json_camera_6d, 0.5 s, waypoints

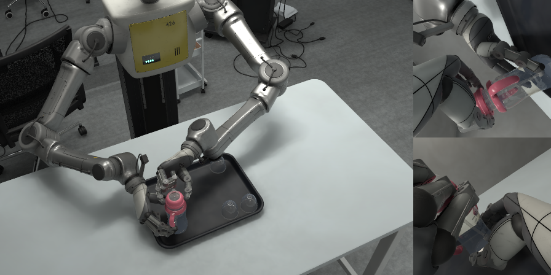R -95 245 1371, 88 44 18, -22 71 -67, 50, tips 13 16 134, 26 81 135, 7 82 135, -11 47 60. L -92 174 1305, 13 81 -57, 99 -11 7, 31, tips 13 -17 134, 16 -81 135, 7 -48 68, -11 -47 60. Camera 1207, -1 -68 -73
{"right": {"position": [-0.095, 0.245, 1.371], "rotation": [0.425, -0.545, -0.723, -0.218, 0.714, -0.666], "gripper": 0.050, "thumb": [0.013, 0.016, 0.134], "index": [0.026, 0.081, 0.135], "middle": [0.007, 0.082, 0.135], "ring": [-0.011, 0.047, 0.060]}, "left": {"position": [-0.092, 0.174, 1.305], "rotation": [0.003, 0.578, 0.816, 0.991, -0.109, 0.073], "gripper": 0.031, "thumb": [0.013, -0.017, 0.134], "index": [0.016, -0.081, 0.135], "middle": [0.007, -0.048, 0.068], "ring": [-0.011, -0.047, 0.060]}}

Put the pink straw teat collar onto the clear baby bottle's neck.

{"right": {"position": [-0.095, 0.246, 1.371], "rotation": [0.425, -0.545, -0.723, -0.218, 0.713, -0.666], "gripper": 0.035, "thumb": [0.016, 0.047, 0.127], "index": [0.024, 0.066, 0.132], "middle": [0.006, 0.066, 0.131], "ring": [-0.011, 0.046, 0.060]}, "left": {"position": [-0.091, 0.182, 1.313], "rotation": [0.003, 0.578, 0.816, 0.991, -0.108, 0.074], "gripper": 0.017, "thumb": [0.014, -0.039, 0.130], "index": [0.019, -0.059, 0.130], "middle": [0.007, -0.047, 0.069], "ring": [-0.011, -0.047, 0.060]}}
